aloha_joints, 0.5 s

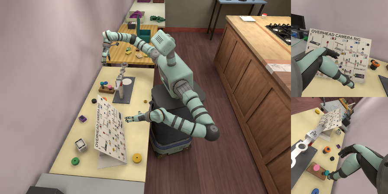R joints 85 86 -42 98 140 -94 12, 526 -282 1070, 0 -5 -100, 59 81 -4, 64, tips 12 1 105, 18 77 105, 3 78 105. L joints -11 83 26 139 77 -40 101, 442 250 972, 24 -78 -57, -96 -29 -1, 81, tips 13 10 103, 18 -89 104, 3 -89 105. Torso joints 160. Base. Camera 540 883 1762, -20 -68 -70, -96 29 -1
[-0.187, 1.452, 0.448, 2.433, 1.343, -0.695, 1.756, 1.00, 0.013, 0.010, 0.103, 0.018, -0.089, 0.104, 0.003, -0.089, 0.105, 1.490, 1.500, -0.734, 1.705, 2.442, -1.647, 0.205, 0.79, 0.012, 0.001, 0.105, 0.018, 0.077, 0.105, 0.003, 0.078, 0.105, 0.160, 0.000, 0.000, 0.000]

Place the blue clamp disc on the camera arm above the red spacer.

[-0.187, 1.452, 0.446, 2.433, 1.342, -0.694, 1.756, 1.00, 0.013, 0.010, 0.103, 0.018, -0.089, 0.104, 0.003, -0.089, 0.105, 1.219, 1.559, -0.725, 1.662, 2.223, -1.345, 0.097, 0.79, 0.012, 0.001, 0.105, 0.018, 0.078, 0.105, 0.003, 0.078, 0.105, 0.160, 0.000, 0.000, 0.000]
